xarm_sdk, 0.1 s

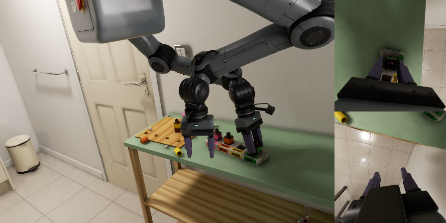R 150 -120 123, 0 0 -100, 71 -71 0, 60. L 387 -129 53, 5 -25 -97, -98 -18 0, 40. Base. Camera -231 -683 538, 42 83 -36, 86 -50 -14
right.set_servo_cartesian([150.3, -120.4, 122.9, -179.8, 0.0, 45.0])
right.set_gripper_position(543)
left.set_servo_cartesian([386.9, -129.4, 52.9, -179.9, -14.9, -79.9])
left.set_gripper_position(362)
base.move(0.0, 0.0, 0.0)

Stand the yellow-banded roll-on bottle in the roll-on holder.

left.set_servo_cartesian([386.6, -127.4, 68.9, -179.9, -14.8, -79.8])
base.move(-0.1, 0.0, 0.0)
